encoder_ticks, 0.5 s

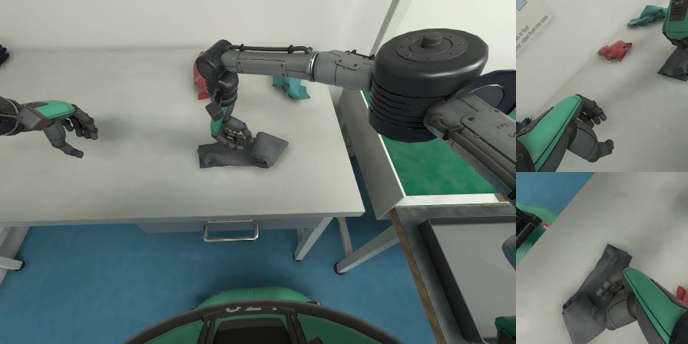R joints 88 0 -104 55 90 -76 -31, 513 10 835, -4 -63 -77, 5 77 -63, 20, tips 15 30 124, 21 66 126, 4 64 125, -13 61 122, -27 63 109. L joints 94 89 -103 115 68 -42 24, 468 363 905, 0 0 -100, -98 18 0, 36, tips 15 -21 124, 21 -72 125, 4 -73 125, -12 -73 122, -28 -75 109. Torso joints 267. Base. Head -3 52. Camera 117 -3 1307, 54 -3 -84, -5 -100 1
3047,2051,870,2675,3072,1181,1699,20,15,30,124,21,66,126,4,64,125,-13,61,122,-27,63,109,3118,3066,874,3362,2827,1576,2327,36,15,-21,124,21,-72,125,4,-73,125,-12,-73,122,-28,-75,109,267,0,0,2048,2014,2635

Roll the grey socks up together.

3046,2288,954,2923,3084,1318,1761,24,15,28,124,21,67,126,4,66,125,-13,67,122,-27,68,109,3118,3066,874,3362,2827,1576,2327,37,15,-21,125,21,-73,125,4,-72,125,-12,-73,122,-28,-75,109,267,0,0,2048,2014,2635
